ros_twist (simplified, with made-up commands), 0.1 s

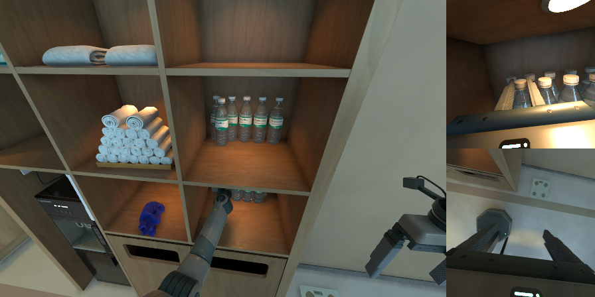R 384 -385 1204, 0 0 -100, 0 -100 0, 128. L 918 65 1086, 100 3 3, 3 -100 1, 32. Base. Head 6 29. Camera 148 6 1638, 87 9 -48, 10 -99 0

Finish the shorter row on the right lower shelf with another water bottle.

right_twist: {linear: {x: -0.003, y: 0.001, z: 0.001}, angular: {x: 0.00, y: 0.00, z: 0.00}}
right_gripper: {position: 0.128}
left_twist: {linear: {x: -0.009, y: 0.001, z: -0.016}, angular: {x: 0.00, y: 0.00, z: 0.00}}
left_gripper: {position: 0.023}
cmd_vel: {linear: {x: 0.000, y: 0.000}, angular: {z: 0.00}}
head: {pan: 0.00, tilt: 0.00}
